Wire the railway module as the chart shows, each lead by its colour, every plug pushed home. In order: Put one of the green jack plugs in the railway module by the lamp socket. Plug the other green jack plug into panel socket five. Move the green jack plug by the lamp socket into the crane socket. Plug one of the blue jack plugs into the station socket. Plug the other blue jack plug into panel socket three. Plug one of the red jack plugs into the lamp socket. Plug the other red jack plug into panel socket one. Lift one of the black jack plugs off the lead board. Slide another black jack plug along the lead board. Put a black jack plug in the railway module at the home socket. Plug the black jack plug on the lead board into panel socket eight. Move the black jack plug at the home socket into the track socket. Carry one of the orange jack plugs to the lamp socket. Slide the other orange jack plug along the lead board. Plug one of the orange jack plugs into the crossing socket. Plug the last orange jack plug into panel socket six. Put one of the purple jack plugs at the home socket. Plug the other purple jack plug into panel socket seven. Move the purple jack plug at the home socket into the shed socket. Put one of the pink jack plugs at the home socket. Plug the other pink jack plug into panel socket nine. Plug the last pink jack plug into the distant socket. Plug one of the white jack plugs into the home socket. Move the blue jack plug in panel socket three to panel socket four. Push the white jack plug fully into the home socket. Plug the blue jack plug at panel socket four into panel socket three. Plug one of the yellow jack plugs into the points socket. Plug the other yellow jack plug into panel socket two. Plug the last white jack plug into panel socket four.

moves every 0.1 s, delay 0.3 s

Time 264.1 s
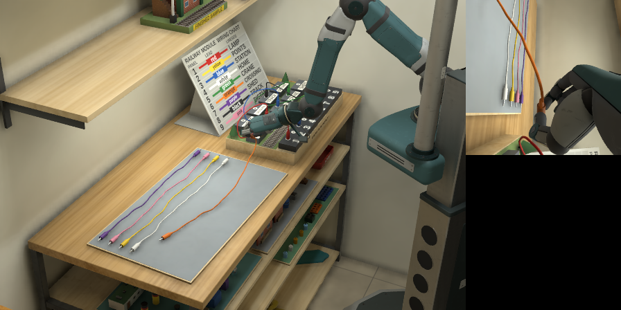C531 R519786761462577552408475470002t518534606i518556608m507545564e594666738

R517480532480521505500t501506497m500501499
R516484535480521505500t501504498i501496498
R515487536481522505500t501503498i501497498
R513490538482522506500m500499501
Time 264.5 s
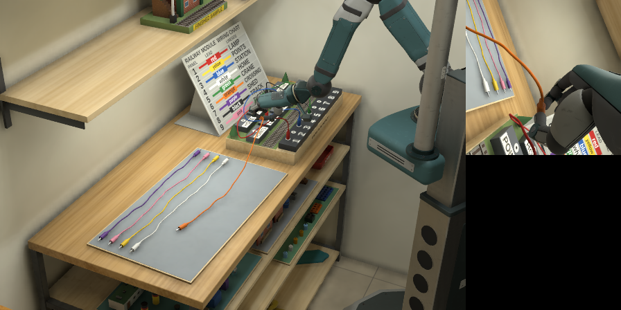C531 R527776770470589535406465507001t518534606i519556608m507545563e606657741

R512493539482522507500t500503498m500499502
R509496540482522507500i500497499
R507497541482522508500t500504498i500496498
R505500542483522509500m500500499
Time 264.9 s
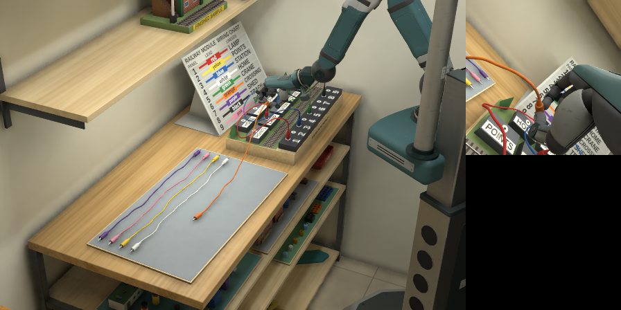C531 R533771784470594518417465544002t519534606i519556608m507545563e612655745

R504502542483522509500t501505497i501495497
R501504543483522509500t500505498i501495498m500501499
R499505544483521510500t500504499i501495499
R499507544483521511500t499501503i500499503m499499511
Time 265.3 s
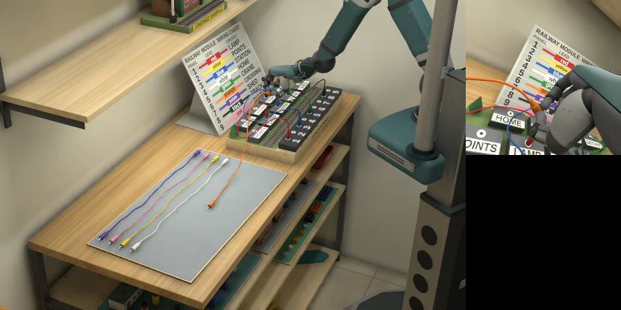C531 R535771802461592502444474579000t519538604i519553606m507544563e613657751

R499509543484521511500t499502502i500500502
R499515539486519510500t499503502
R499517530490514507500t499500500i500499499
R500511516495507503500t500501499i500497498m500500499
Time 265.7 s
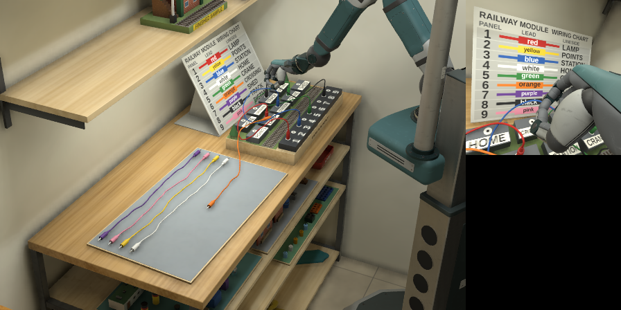C531 R534773817448586495470488595000t518539606i520551608m506543569e610663760

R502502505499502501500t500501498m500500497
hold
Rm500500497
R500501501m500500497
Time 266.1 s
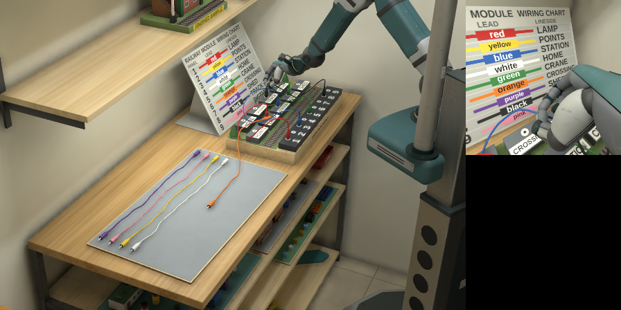C531 R532778827441580493487498599000t517539606i519551608m506543573e608667765

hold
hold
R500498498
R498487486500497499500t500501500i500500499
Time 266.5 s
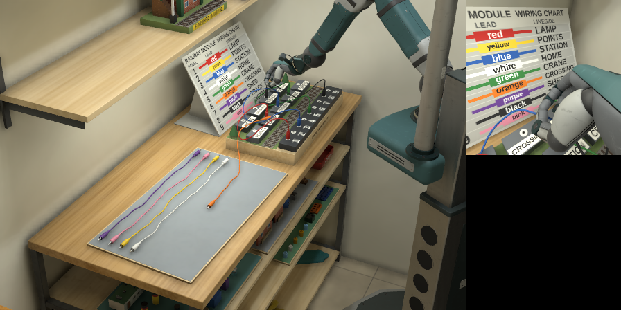C531 R533778827440580494487498599000t517539606i519551608m506544569e608667765

R495476472501494498500t500496500i499506500m500500502
R491476462503489494500t500491502i498512501m500501504
R487485459504484490500t500490501i498512501
R485494460506481487500i499508500m500500502
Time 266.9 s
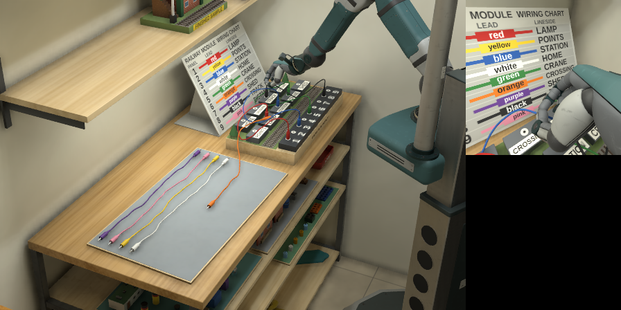C531 R532774823441581493484498599000t517539606i519552607m506544569e610663761

R485498462506480486500m500500502
R485499462507479486500
R484500462507478487500m500500502
R484502462507478487500
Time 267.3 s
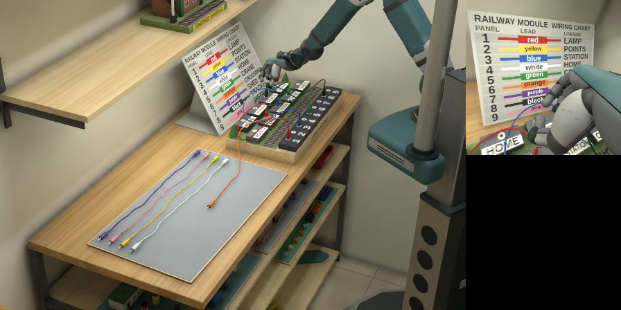C531 R528769807456589487462495592010t517529607i518564608m506544572e611659753

R484505462506479488500
R484509462506480490500
R485515463505482492500
R486521468503487495500
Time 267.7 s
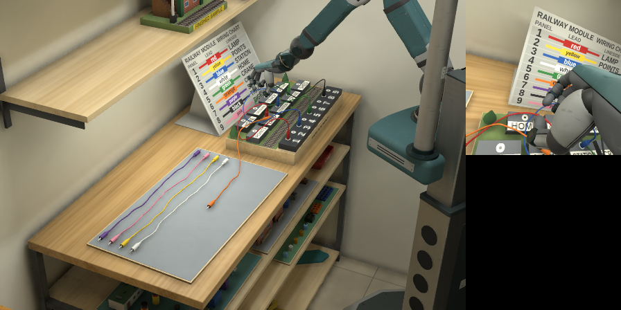C531 R523770792479597486434496575010t517529607i518565608m506544574e608658748

R487526472501491497500
R488528476500494499500
R490527479500495500500
R494518486
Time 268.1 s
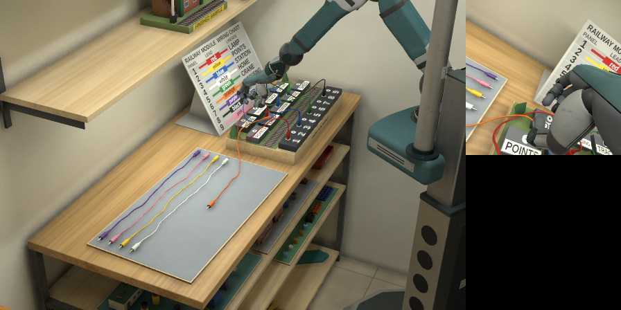C531 R518777778492599489419500558010t517529607i518565608m506544575e601662745

hold
hold
hold
R492501474496502505500
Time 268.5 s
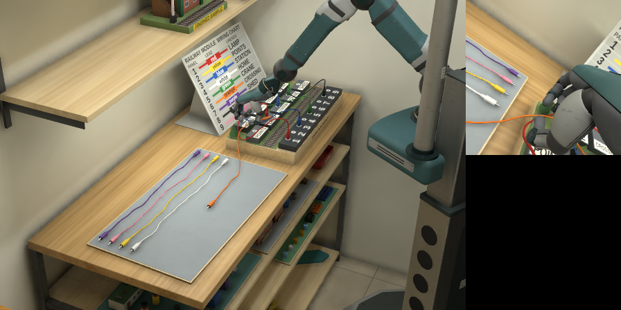C531 R514786771493599488416500554011t517529607i518565608m506544575e596666745

R485501449491504510500
R483502437489505512500
R483502437488505512500
R483503437486504511500
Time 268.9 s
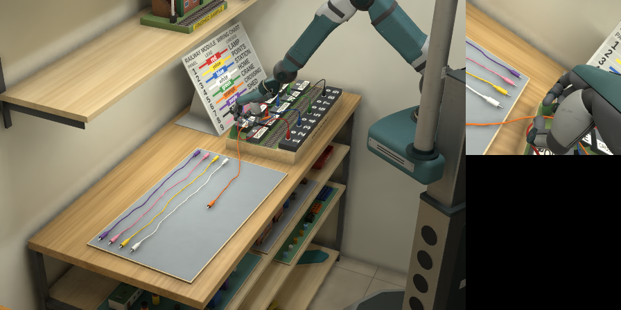C531 R512787765488598485417499555011t517529607i518565608m506544575e595666741

R482503436485503510500
R482504435485503510500
R483507437485502509500
R484515445487501507500
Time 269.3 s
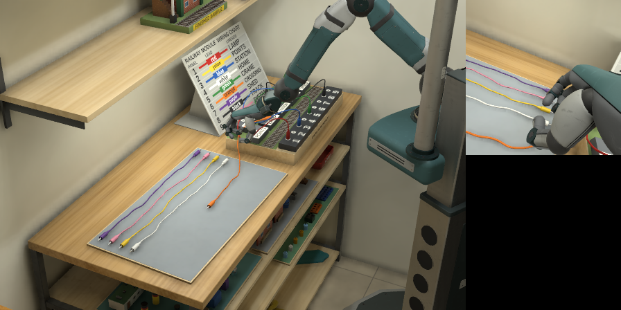C531 R503787735469589467421496562011t517529607i518565608m506544575e590668731

R486525456490500505500
R489534470494499503500
R491537482
R495526492
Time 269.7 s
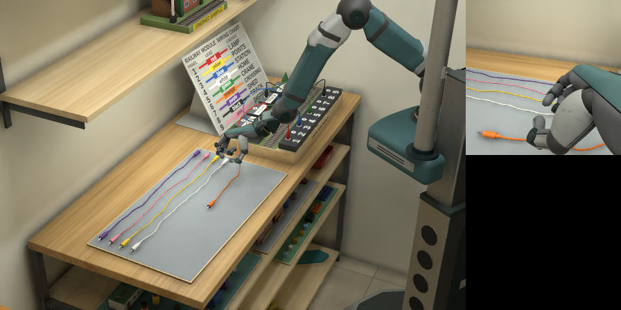C531 R496791715461579453423499563011t517529607i518565608m506544575e582677722

hold
R501500500500500500500
hold
R499501499
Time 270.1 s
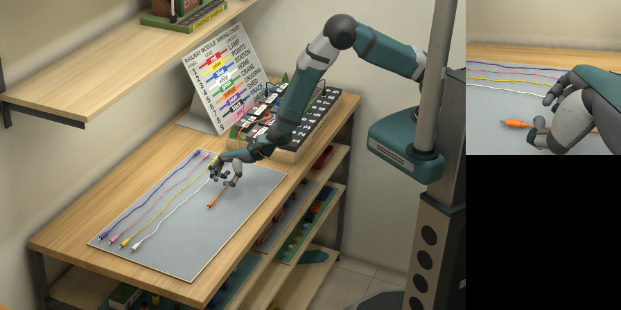C531 R493803708460577450422500562011t517529607i518565608m506544575e577686720

R494506492502497499500
R490512485503495498500
R488515481504494497500
R488515481504494497500
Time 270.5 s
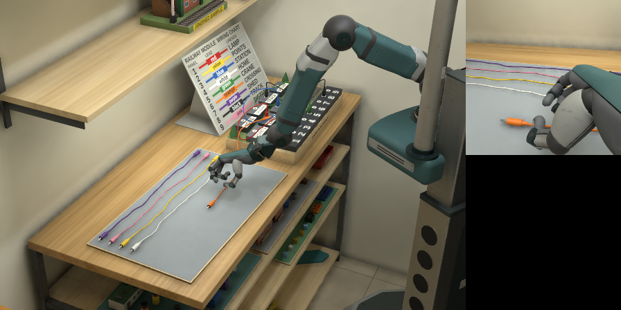C531 R493804707460577450422500562011t517529607i518565608m506544575e576687719

R490515485503495498500
R493516490502496499500
R497514495
R499511498
